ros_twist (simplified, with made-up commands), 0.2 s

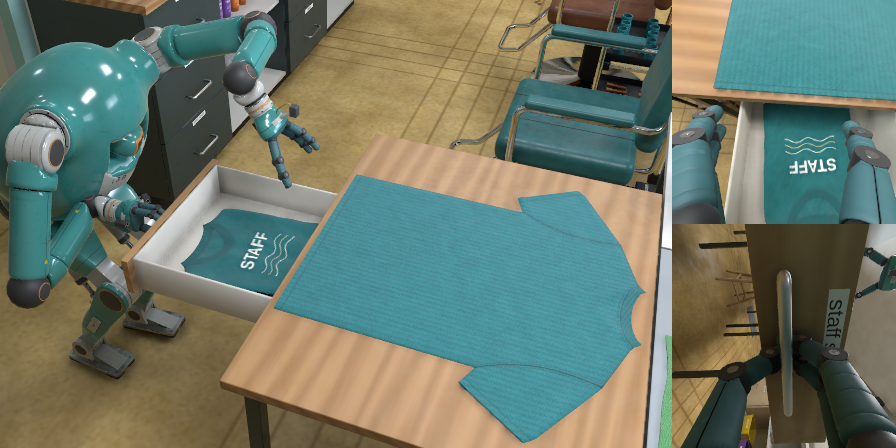R 316 -114 16, 100 -2 0, 0 2 100, 0, tips 0 0 143, 12 1 144, -12 1 144. L 639 -25 234, 57 1 -82, 2 -100 0, 126, tips 0 75 145, 12 -74 147, -12 -74 147. Base. Camera 1212 -1293 1211, -27 72 -64, 93 36 1

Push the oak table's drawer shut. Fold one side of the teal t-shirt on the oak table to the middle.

right_twist: {linear: {x: 0.000, y: 0.000, z: 0.000}, angular: {x: 0.00, y: 0.00, z: 0.00}}
right_gripper: {position: 0.000}
right_thumb: {thumb_x: 0.000, thumb_y: 0.000, thumb_z: 0.000}
right_index: {index_x: 0.000, index_y: 0.000, index_z: 0.000}
right_middle: {middle_x: 0.000, middle_y: 0.000, middle_z: 0.000}
left_twist: {linear: {x: 0.000, y: 0.000, z: 0.000}, angular: {x: 0.00, y: 0.00, z: 0.00}}
left_gripper: {position: 0.126}
left_thumb: {thumb_x: 0.000, thumb_y: 0.000, thumb_z: 0.000}
left_index: {index_x: 0.000, index_y: 0.000, index_z: 0.000}
left_middle: {middle_x: 0.000, middle_y: 0.000, middle_z: 0.000}
cmd_vel: {linear: {x: 0.023, y: 0.005}, angular: {z: 0.00}}
